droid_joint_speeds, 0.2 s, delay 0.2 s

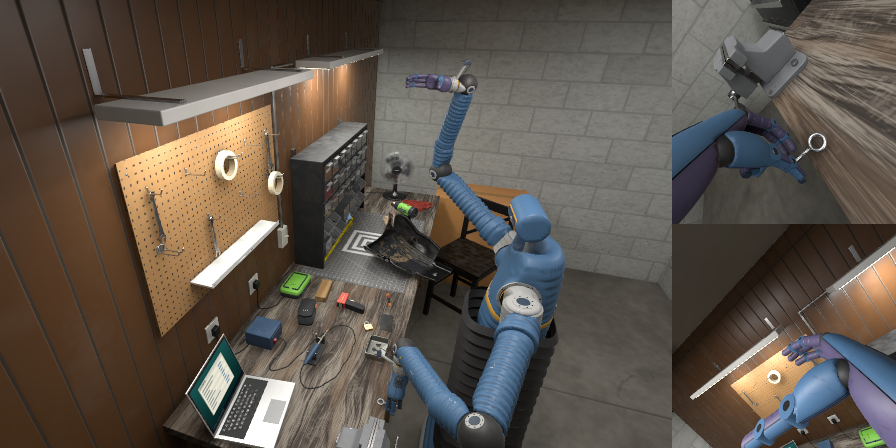R joints 118 33 -26 89 70 -87 107, 491 -194 1114, 35 94 -5, 93 -34 11, 116, tips 15 -27 139, 23 111 142, 6 111 142, -11 112 137. L joints 86 79 -112 138 57 -99 152, 406 439 15, 0 -14 -99, 1 -99 14, 27, tips 15 -20 144, 24 -62 142, 7 -63 142, -9 -31 70. Torso joints 471. Camera 300 1476 1331, 28 -84 -46, -95 -32 1

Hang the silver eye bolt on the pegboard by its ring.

[0.00, 0.00, 0.00, 0.00, 0.00, 0.00, 0.00, 0.00, 0.000, 0.000, 0.000, 0.000, 0.000, 0.000, 0.000, 0.000, 0.000, 0.000, 0.000, 0.000, 0.00, 0.00, 0.00, 0.00, 0.00, 0.00, 0.00, 0.77, 0.000, 0.000, 0.000, 0.000, 0.000, 0.000, 0.000, 0.000, 0.000, 0.000, 0.000, 0.000, 0.000]
